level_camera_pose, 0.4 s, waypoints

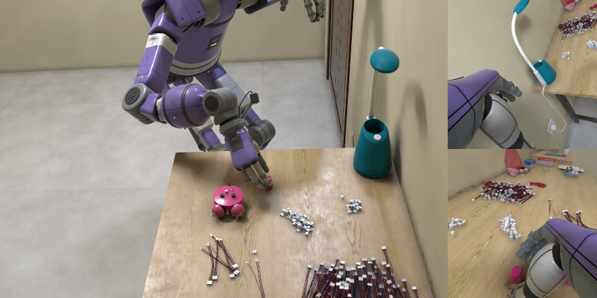R 31 874 1038, 47 88 -1, -2 0 -100, 43, tips 15 18 125, 23 76 126, 6 76 125, -10 40 66. L 157 600 1408, 0 100 0, -66 0 75, 96, tips 15 12 123, 21 -106 124, 4 -106 125, -13 -107 122. Camera 913, -5 60 80, 100 9 0
R508719509547588499498500400043t500500500i500500500m500500500r500500500 L539650602500600500434500575096t500500500i500500500m500500500r500500500

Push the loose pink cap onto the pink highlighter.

R509722509547588499497500400043
